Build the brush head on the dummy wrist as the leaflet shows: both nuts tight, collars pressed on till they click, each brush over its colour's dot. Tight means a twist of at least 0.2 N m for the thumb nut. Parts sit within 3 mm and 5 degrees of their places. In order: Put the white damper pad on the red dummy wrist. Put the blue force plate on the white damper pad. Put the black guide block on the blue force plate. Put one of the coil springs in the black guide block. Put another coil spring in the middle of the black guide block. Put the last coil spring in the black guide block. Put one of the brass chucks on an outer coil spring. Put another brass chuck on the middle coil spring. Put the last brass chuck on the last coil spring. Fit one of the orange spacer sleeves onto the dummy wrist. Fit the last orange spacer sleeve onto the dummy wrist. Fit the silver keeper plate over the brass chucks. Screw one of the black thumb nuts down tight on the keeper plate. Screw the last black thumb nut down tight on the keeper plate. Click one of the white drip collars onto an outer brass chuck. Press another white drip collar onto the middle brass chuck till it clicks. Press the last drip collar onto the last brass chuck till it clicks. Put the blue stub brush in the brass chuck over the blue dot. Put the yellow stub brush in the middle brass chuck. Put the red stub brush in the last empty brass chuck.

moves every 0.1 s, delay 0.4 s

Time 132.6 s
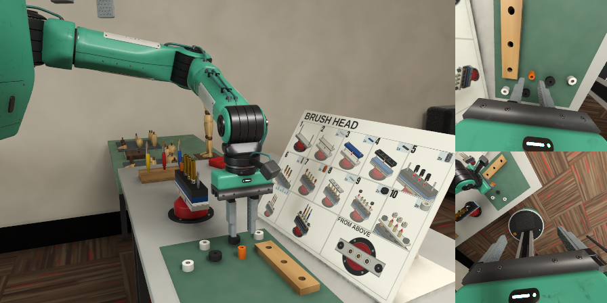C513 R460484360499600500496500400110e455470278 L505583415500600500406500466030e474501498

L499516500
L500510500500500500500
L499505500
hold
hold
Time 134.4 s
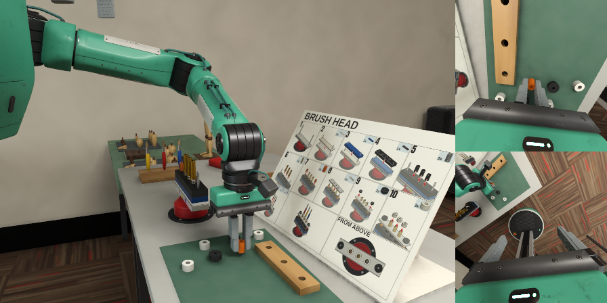C513 R460484360499600500496500400110e455470278 L504588416500600498406500466014e472503502

L478467534495500499500
L478468534495500499500
L477469535495500498500
L477473535495500499500
L478477534495500499500
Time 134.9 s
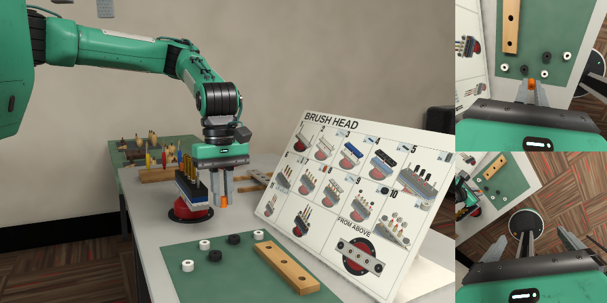C513 R460484360499600500496500400110e455470277 L493569432503599489406499466014e459493526

L483491525
L490503514498500500500
L496507505499500500500
hold
L499500500
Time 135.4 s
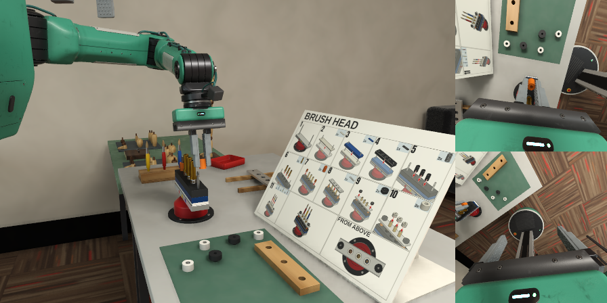C513 R459484360499600500496500400110e455470278 L482555450507598480406499465014e439489546

hold
hold
hold
hold
hold
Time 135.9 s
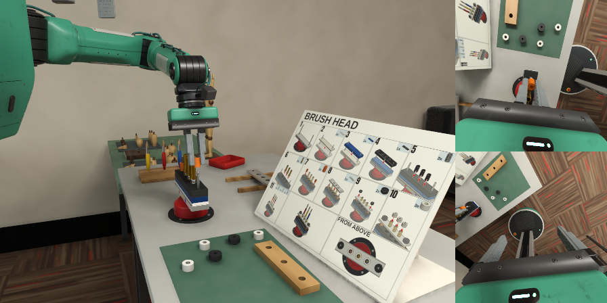C513 R460484360499600500496500400110e455470278 L480557452507597478406499466014e437489547

hold
L499499499
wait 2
L499499499
hold
L499500499
L499503500
L499505501
L499505501
L499504500
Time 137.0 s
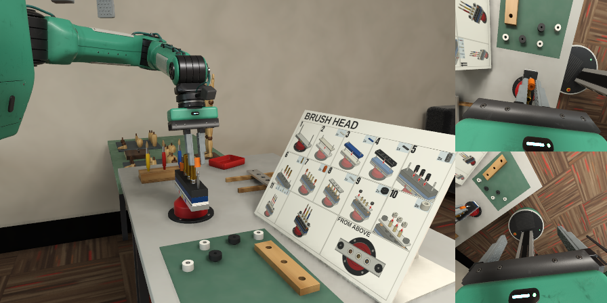C513 R460484360499600500496500400110e455470278 L480558452507597478406499466014e437490547

L500502498e504499497
L500501497e505496497
L500500497e504500497
L500500498501500500500e504502497
L499500498504500501500e509500494
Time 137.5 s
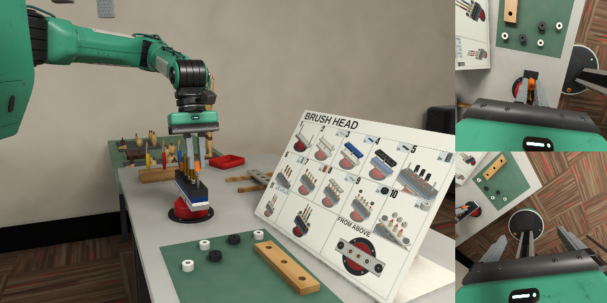C513 R460484360499600500496500400110e455470278 L480560452507597478406499466014e437490547

L499501498507500502500e515499489
L499501498510500503500
L499500499510500503500
L499500499506500502500
hold
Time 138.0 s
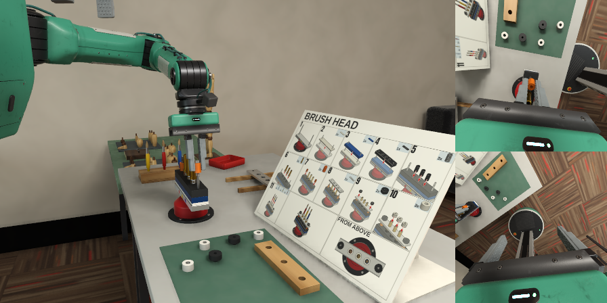C513 R459484360499600500496500400110e455470278 L480561452506598482406499465014e439490545

hold
hold
L498501499504500501500
L498504499507500503500
L499512499505500502500
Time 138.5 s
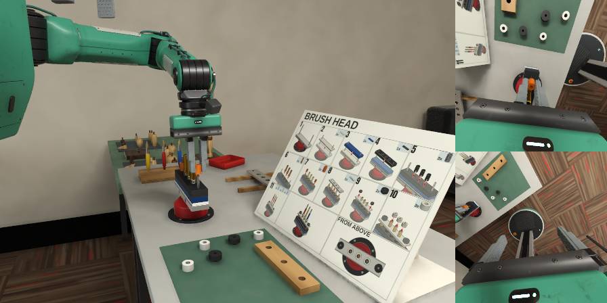C513 R460484360499600500496500400110e455470278 L481561452502600493406499465014e446489540

L499520499
L498520500
L498515500
L499507499
hold
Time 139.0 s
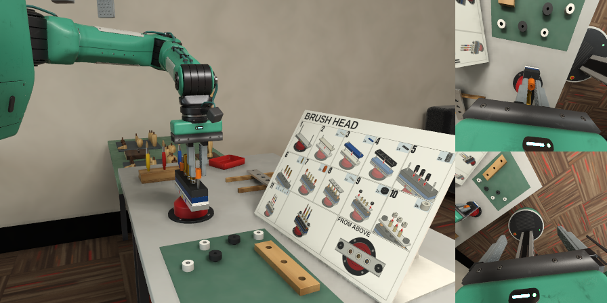C513 R460484360499600500496500400110e455470278 L480566452499600500406499465014e450491537

hold
hold
L499501499500500500516
hold
hold
hold
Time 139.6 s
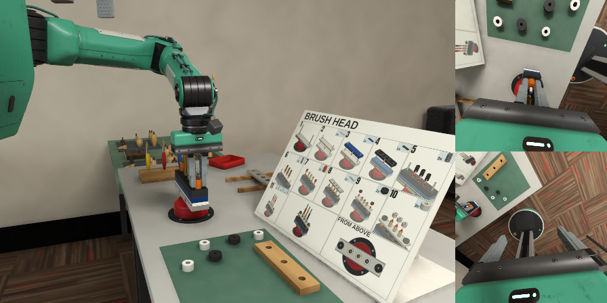C513 R459484360499600500496500400110e455470278 L480570452499600500406499465014e450493536

L499498500
hold
hold
hold
L499487500
L500474502e499486502
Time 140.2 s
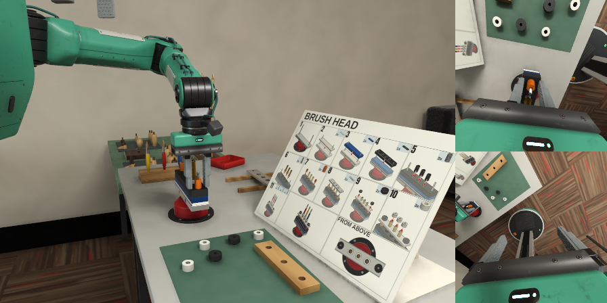C513 R460484360499600500496500400110e455470278 L480571451499600500406499465030e450493536

L504462509e495479506
L509458517500500500526
L516465529
L522477539
L525492545
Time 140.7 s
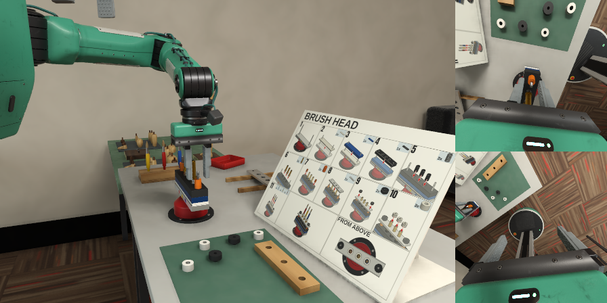C513 R460484360499600500496500400110e455470278 L481561453499600500406499465030e448488538

L527502546
L527509545e487502509
L527513545e490500507
L525514544
L525515544
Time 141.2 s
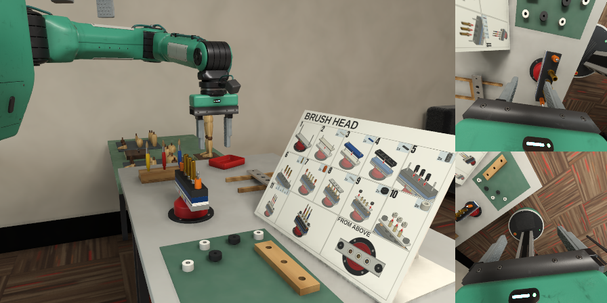C513 R460484360499600500496500400110e455470278 L493552473499600499406499465056e437484547

L525515543
L526515544
L526515544
L526516543
L525519542e511504493
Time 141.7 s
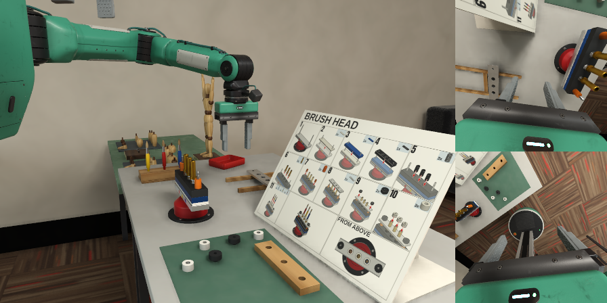C513 R460484360499600500496500400110e455470278 L506559495499600499406499465056e433485550

L525520539e513506491
L523524537e515511489
L520528533
L513526520
L505521508
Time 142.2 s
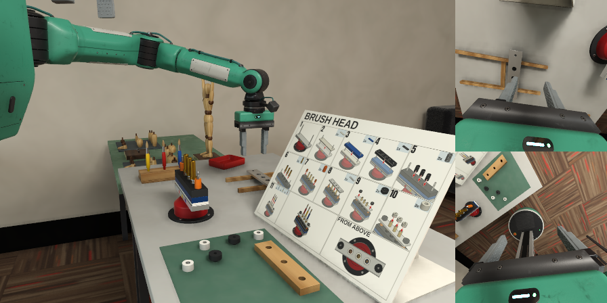C513 R460484360499600500496500400110e455470278 L521570521499600499406499465056e436489548

L501512501
L500504500
hold
hold
hold
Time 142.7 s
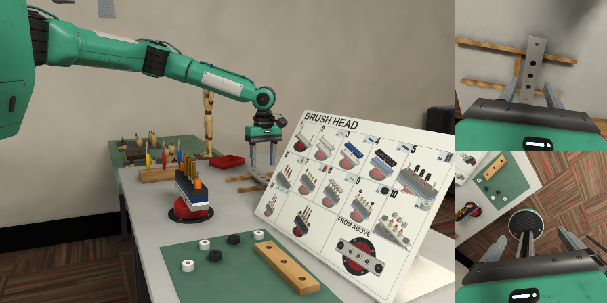C513 R460484360499600500496500400110e455470278 L527582532499600499406499465056e440495544

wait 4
L499498498
hold
L499498499
hold
hold
L498506499
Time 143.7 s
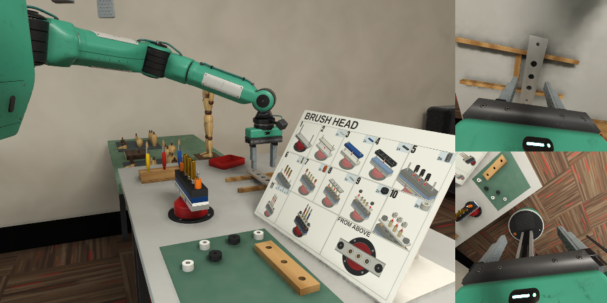C513 R460484360499600500496500400110e455470278 L527583532500600500406500465056e440495544

L498514499
L499517499
L499515500
L499512500
L499508499
L498504499
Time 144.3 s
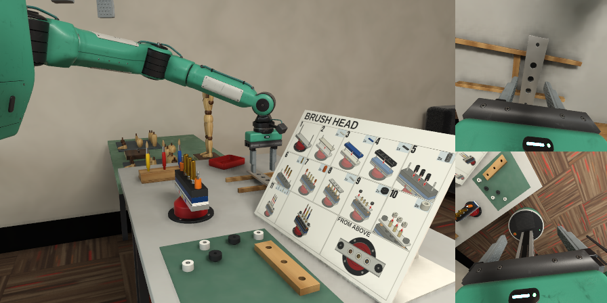C513 R460484360499600500496500400110e455470278 L527588531500600500406499465056e441497543

hold
hold
L500498499501500500460
L500498499501500500460
L499498499500500500460
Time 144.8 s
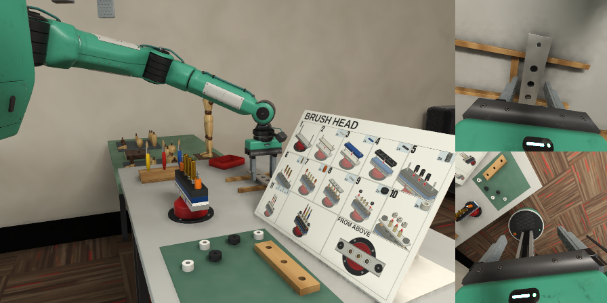C513 R460484360499600500496500400110e455470278 L527592532500600500406499465056e442500542

L498498499500500500490
L499498499500500500490
L499498499500500500490
hold
hold
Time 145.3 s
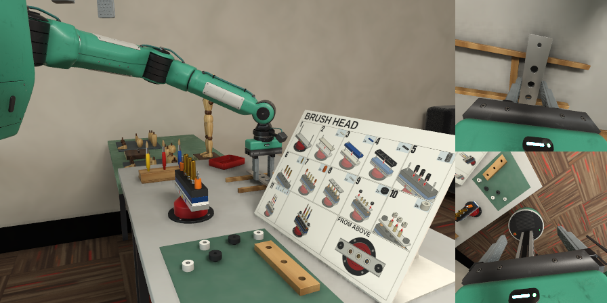C513 R460484360499600500496500400110e455470278 L527592531499600500406499465040e442500542

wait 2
L496487496e499493502
L491476491499500501500e495487506
L482469480499500503500e493485508
L473467470499500504500
L468467464498500505500
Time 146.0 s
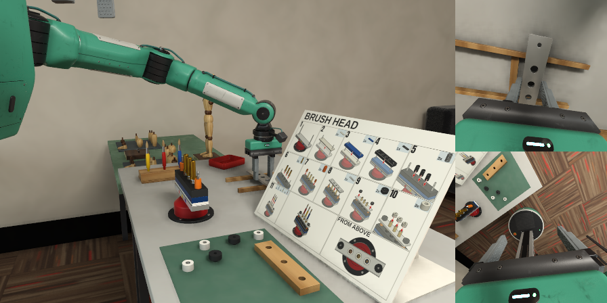C513 R460484360499600500496500400110e455470278 L527592531499600500406499465040e442500542

L466470462498500505500
L466473461498500506500
L466474461498500505500
L466474460498500505500e496491503
L465474460498500505500e499492501
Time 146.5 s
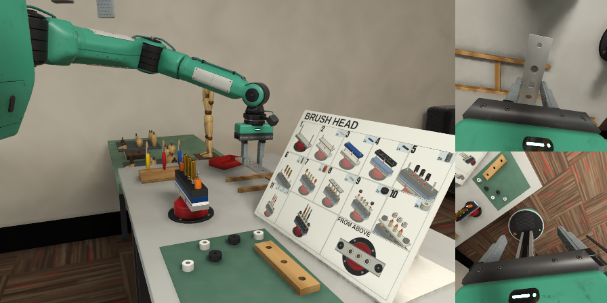C513 R459484360499600500496500400110e455470278 L513575516493600497407492465040e434491548

L465475460498500506500e501492500
L465475460498500505500
L466476460498500505500
L465477459498500505500
L465480459498501505500
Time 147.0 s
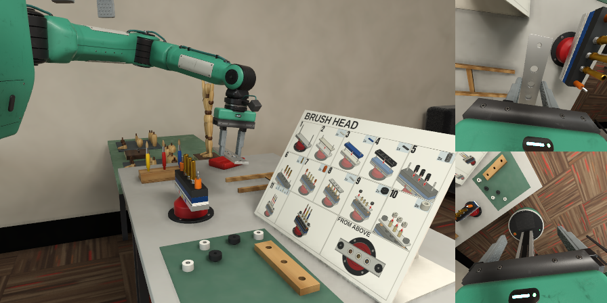C513 R460484360499600500496500400110e455470278 L496562495484599494408483466040e431486551

L466484460498501505500
L476496472498500504500
L486506483
L493507492499500502500
hold
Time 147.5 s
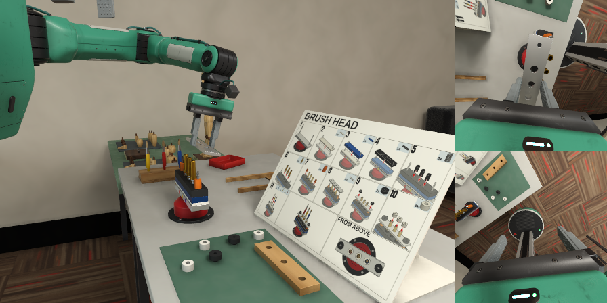C513 R460484360499600500496500400110e455470278 L478551474476597491409475467040e433485550

L498500499
hold
hold
hold
hold
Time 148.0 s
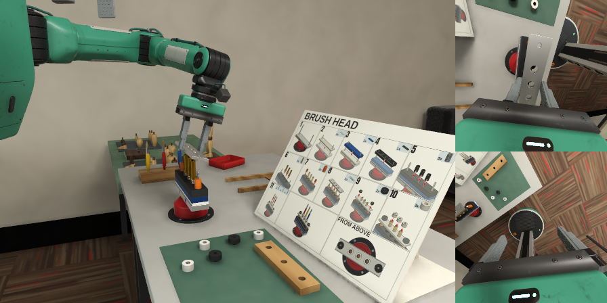C513 R460484360499600500496500400110e455470278 L475553469473596490410471467040e435486548

hold
hold
L499499500
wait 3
L499503500
L500507501e502499499
L500507501
L499503500500499499500
L497502499
L496500499
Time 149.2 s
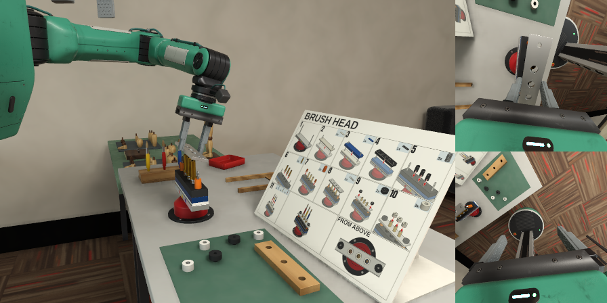C513 R460484360499600500496500400110e455470278 L475555469473596490410471467040e435486548

L496499498
L496499498
L497500498
L498501499501500498500
L499501500503500493500
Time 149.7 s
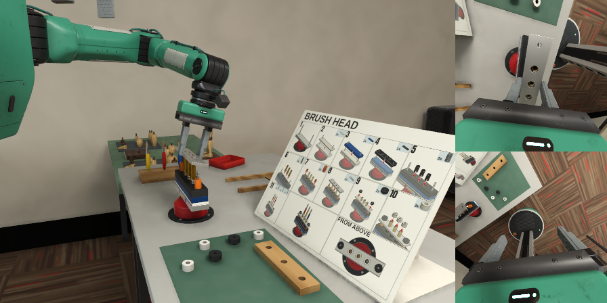C513 R460484360499600500496500400110e455470278 L474557470474596490410472466040e434486549

L500500500504500488500
L500500499504500487500
L500500499504500488500
L500499500503500492500
hold
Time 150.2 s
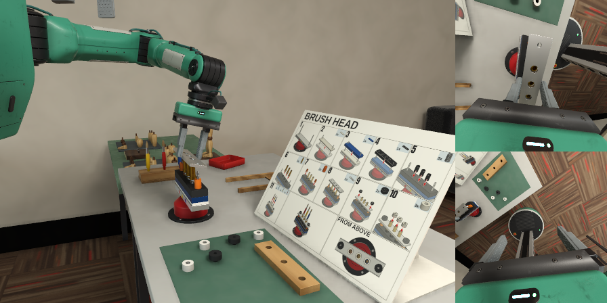C513 R460484360499600500496500400110e455470278 L474558469480598493408479466040e433486549

hold
L499499499
hold
L499502500501500497500
L499504500502500495500
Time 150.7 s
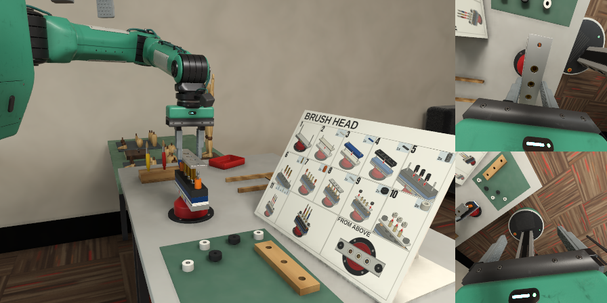C513 R460484360499600500496500400110e455470278 L474558469494600498406494465040e432486550

L498507500501500496500
L498508499
L499505500
hold
hold
hold
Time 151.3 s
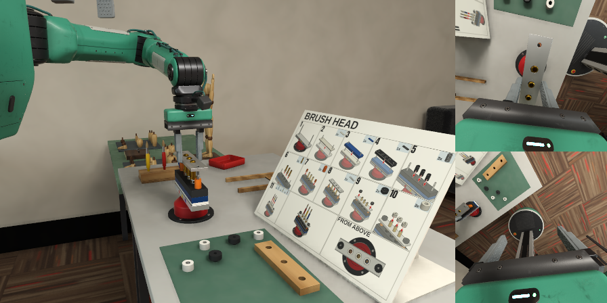C513 R460484360499600500496500400110e455470278 L474561469499600499406499465040e432487550

L499503499
L499507499
L499507499
L499506500
hold
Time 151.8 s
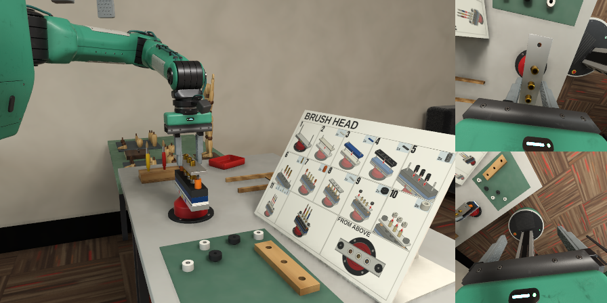C513 R460484360499600500496500400110e455470278 L474562469499600499406499465040e432488550

hold
hold
L500502498
L500500497
L500500499
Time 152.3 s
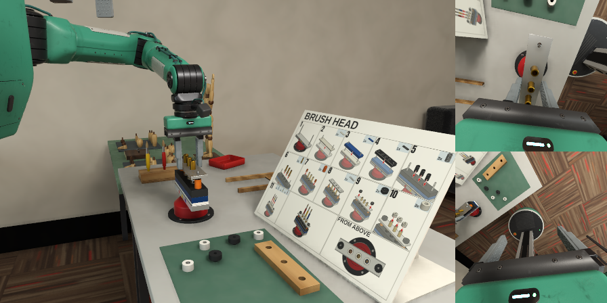C513 R459484360499600500496500400110e455470278 L474564469500600499406499465040e432489550

L499500502
L498500500
L497500496
L499499498
L502499500
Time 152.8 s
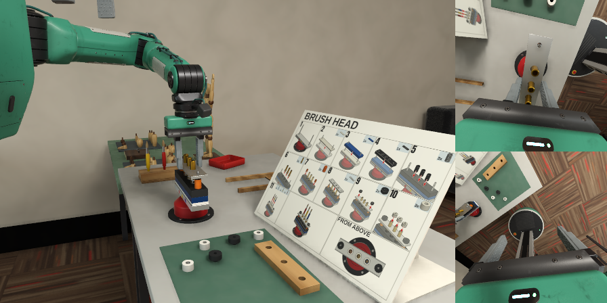C513 R460484360499600500496500400110e455470278 L474564470499600499406499465040e432489550

L499499500
L496499499
L497501499e502498499
L499502499
hold
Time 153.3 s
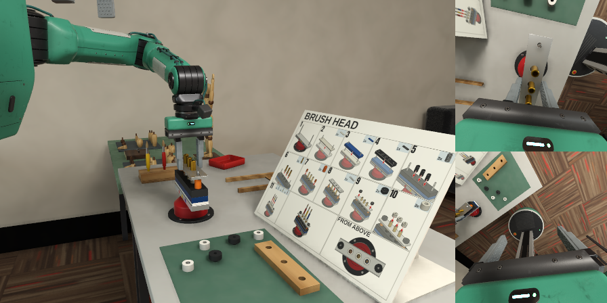C513 R460484360499600500496500400110e455470278 L474564469499600499406499465040e432489550

hold
L499499499
hold
L499500499500500500516
hold
hold
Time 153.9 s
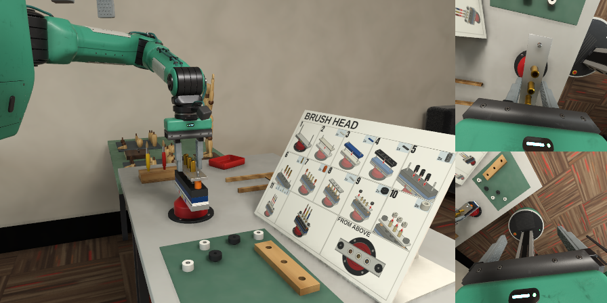C513 R460484360499600500496500400110e455470278 L474565469499600499406499465040e432488550

hold
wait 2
L499490499500497500500
L500481498500493500500
L502476495500488500500
L505476490500484500485
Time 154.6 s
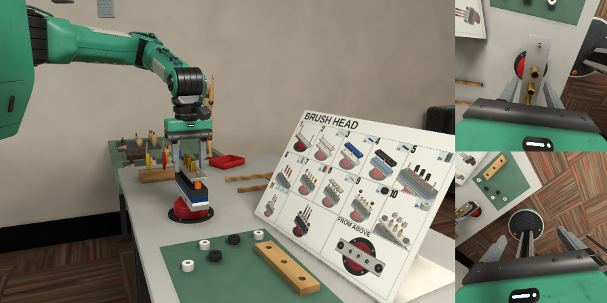C513 R460484360499600500496500400110e455470278 L474566469499600499406499465056e432489550

L509480484500482500500
L513484480500481500500
L514490477500481500500e526494481
L515494475500481499500e527497478
L514497475500481500500e526499478
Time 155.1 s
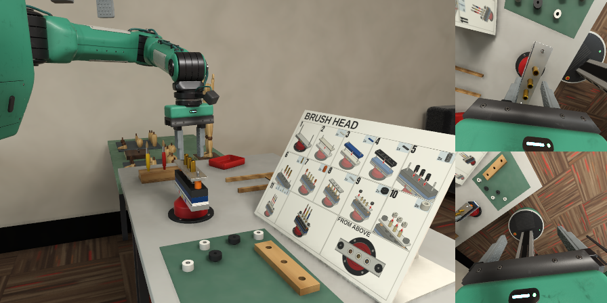C513 R459484360499600500496500400110e455470278 L476555465499600499417499444041e436486548

L514499476500481500500e524503478
L515500476500481499500e523502478
L515502476500481500500
L514504475500481500500
L514507476500481500500
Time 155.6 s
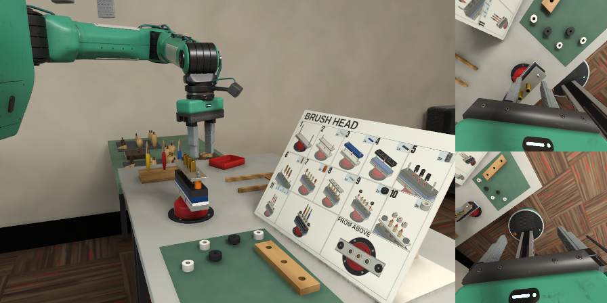C513 R460484360499600500496500400110e455470278 L485552453499600500442499419041e449485538

L514510477500481499500
L513512478499481499500
L512515480499481500500
L511518483500481500500
L509521485500481500500e511512481
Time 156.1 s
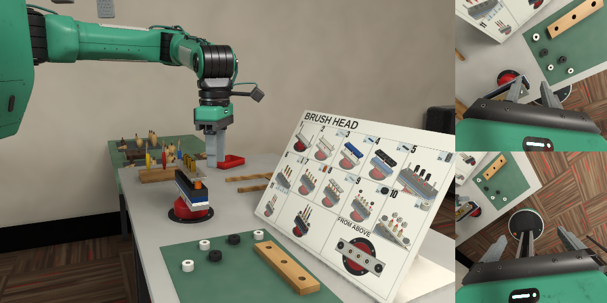C513 R460484360499600500496500400110e455470278 L494556440499600500474500403041e460487526

L507523487500481499500e509510484
L505525490500481499500
L504527493500481500500
L503527496499482500500
L501526497499483499500
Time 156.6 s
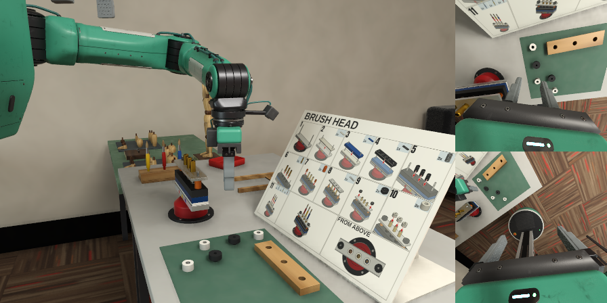C513 R460484360499600500496500400110e455470278 L500566432499600500509500400041e466493516

L500520499500487500500
L499515500500491500500
L499508500
L499503500500498499500
hold
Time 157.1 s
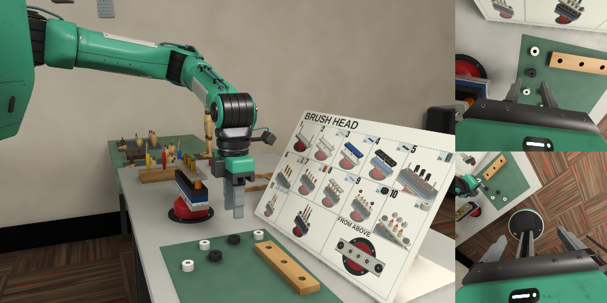C513 R460484360499600500496500400110e455470278 L501579429499600500538500408041e467500513

L499499500500500500500
hold
hold
hold
L499502500500497500500
L498505500500494500500
